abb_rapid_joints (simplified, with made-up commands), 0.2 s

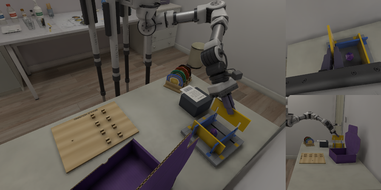R joints -40 106 99 109 122 57 -75, 853 -140 151, 69 -12 -72, -17 -98 0, 5. Torso joints 616. Base. Camera 911 -687 587, -53 53 -66, 69 72 3
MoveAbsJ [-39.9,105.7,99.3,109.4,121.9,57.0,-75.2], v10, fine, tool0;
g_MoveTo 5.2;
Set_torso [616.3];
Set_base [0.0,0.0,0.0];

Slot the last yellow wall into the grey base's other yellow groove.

MoveAbsJ [-39.6,105.6,99.6,109.3,122.1,57.3,-75.3], v20, fine, tool0;
g_MoveTo 0.2;
